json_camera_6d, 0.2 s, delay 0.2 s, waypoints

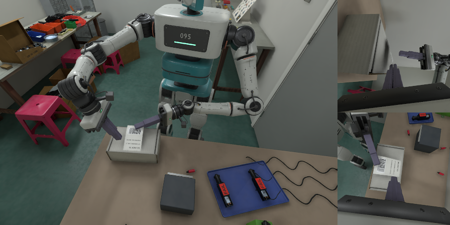R -209 99 645, 30 67 68, -7 73 -68, 0. L -143 65 717, -91 35 -21, 0 -52 -85, 0. Base. Camera 690, 1 -68 -73
{"right": {"position": [-0.209, 0.099, 0.645], "rotation": [0.953, -0.155, -0.260, -0.068, 0.728, -0.682], "gripper": 0.000}, "left": {"position": [-0.143, 0.065, 0.717], "rotation": [0.410, 0.777, -0.477, -0.002, -0.523, -0.853], "gripper": 0.000}, "base": [0.000, 0.000, 0.000]}

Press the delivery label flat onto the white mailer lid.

{"right": {"position": [-0.152, 0.125, 0.653], "rotation": [0.955, -0.151, -0.255, -0.066, 0.728, -0.682], "gripper": 0.000}, "left": {"position": [-0.143, 0.072, 0.726], "rotation": [0.410, 0.801, -0.436, -0.004, -0.477, -0.879], "gripper": 0.000}, "base": [0.000, 0.000, 0.000]}
